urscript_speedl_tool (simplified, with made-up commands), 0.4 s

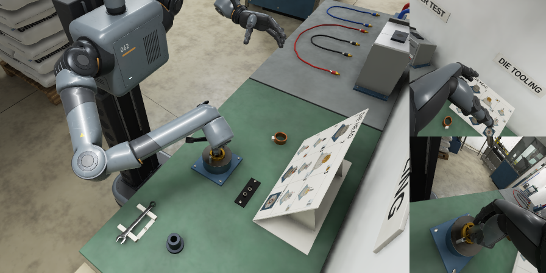R 21 815 650, 1 100 -1, 11 1 99, 21, tips 17 30 123, 25 66 124, 6 67 125, -13 40 67. L 181 513 858, 7 27 -96, -100 3 -6, 96, tips 17 13 122, 29 -106 123, 6 -107 125, -18 -107 121. Base. Camera 918, -2 76 65, 100 3 0

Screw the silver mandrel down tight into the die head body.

right: speedl(in_tool([0.002, 0.008, 0.000, 0.00, 0.01, 2.00]), a=5)
right: rq_move(255)
right: set_thumb([0.011, 0.075, -0.036])
right: set_index([-0.005, -0.040, -0.016])
right: set_middle([0.000, -0.040, -0.020])
right: set_ring([0.000, 0.000, -0.012])
left: speedl(in_tool([0.000, 0.000, 0.000, 0.00, 0.00, 0.00]), a=5)
left: rq_move(0)
left: set_thumb([0.000, 0.000, 0.000])
left: set_index([0.000, 0.000, 0.000])
left: set_middle([0.000, 0.000, 0.000])
left: set_ring([0.000, 0.000, 0.000])
set_base([0.000, 0.000, 0.000])
